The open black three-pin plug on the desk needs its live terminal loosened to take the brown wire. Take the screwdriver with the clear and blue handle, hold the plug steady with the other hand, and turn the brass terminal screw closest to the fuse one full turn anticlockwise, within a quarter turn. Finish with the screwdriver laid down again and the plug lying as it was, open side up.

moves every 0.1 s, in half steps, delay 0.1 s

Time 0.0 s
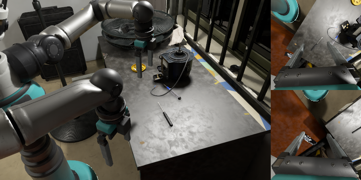C540 R483633336500600500551501586080e430569296 L507629427501600501550499587080e460582474

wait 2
L503504502
L509508505497502501500
L516512509495502501500e502514501
L522516510492504502500
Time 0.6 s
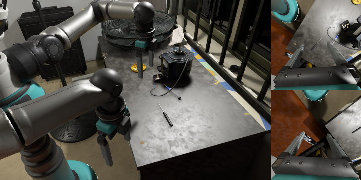C540 R483633336500600500551501586080e430569296 L508630428500600499551501586080e461583474

L527524513490504501500e501522503
L530532515490506501500e504528500
L535536516490508501500
L536542514490510501500
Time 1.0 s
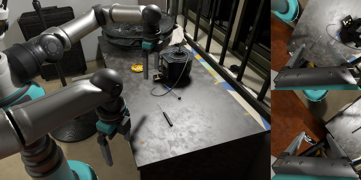C540 R483633336500600500551501586080e430570296 L514636431498600492554507584080e461588475

Re500502500 L539546513490514501500e515532490
L539550513493516500500e520532489
L543550509494518499500e523528483
L541554510498520499500e524528479
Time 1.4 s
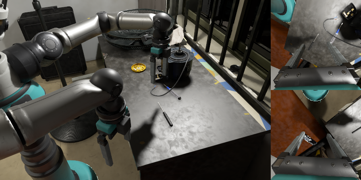C540 R483633336500600500551501586080e430570296 L522646434496599486562514577080e464594473

L542548508499522497500e525520477
L542546508502522497500e527516474
L541538510505522496500e528510472
L538532510507524495500e528504472
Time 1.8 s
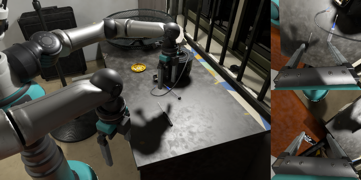C540 R483633336500600500551501586080e430570296 L531657436495599486574513566080e470599467

L538522510508524493500e524496475
L536516514510522494500e522498474
L533510515510518494500e517494478
L529506514510516494500e515492481
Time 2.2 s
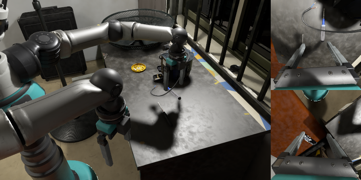C540 R483633336500600500551501586080e430570296 L539661439497600493585506553080e476600461

L525500512508512493500e512490486
L519498511507510495500
L512498507
L504500505503502499500
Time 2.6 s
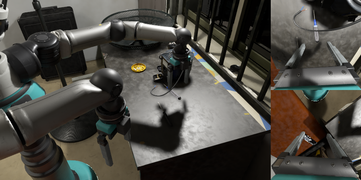C540 R483633336500600500551501586080e430570296 L544661442500600499589500545080e479598457

hold
hold
L499512502500500500460
L500528504500498500500
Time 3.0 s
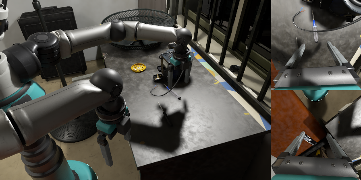C540 R483633336500600500551501586080e430570296 L544661442500600500589500545079e479598457

L500548507500496500500
L500560507500496500500
L500560504500496500500
L499550502
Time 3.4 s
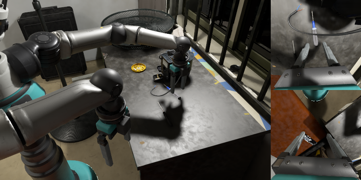C540 R483633336500600500551501586080e430570296 L544672444500600500588500547043e479601456

L499538502
L499530502
L500520500
L501512498
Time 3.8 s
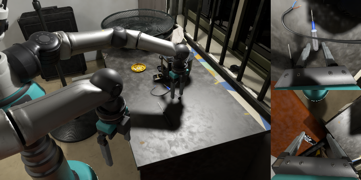C540 R483633336500600500551501586080e430570296 L544680444500600500588500548040e479604455

hold
L500502500
hold
hold
L500502500499500502460
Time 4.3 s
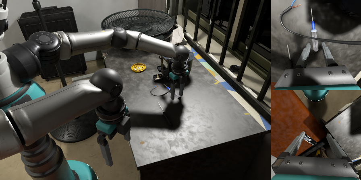C540 R483633336500600500551501586080e430570296 L544681444501600500588499548040e480605454

hold
hold
hold
hold
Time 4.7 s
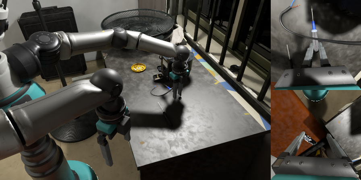C540 R483633336500600500551501586080e430570296 L545681444500600500588500548017e480605454

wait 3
L503500490
L508500482
L514500471
L518500469
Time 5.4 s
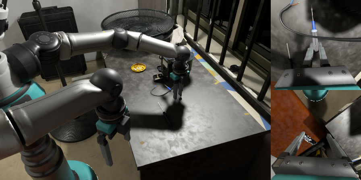C540 R483633336500600500551501586080e430570296 L545681442500600500588500548016e481605452

L516502472
L511502481
L506502490
L502502497
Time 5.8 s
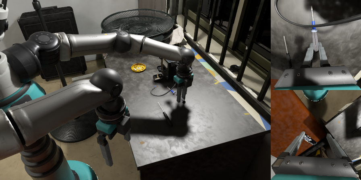C540 R483633336500600500551501586080e430570296 L548681437500600500588500548016e484606447

hold
hold
hold
L500502500500500500513
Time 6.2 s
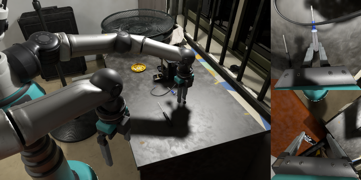C540 R483633336500600500551501586080e430570296 L549681436500600500588500548016e484606447

hold
hold
hold
hold
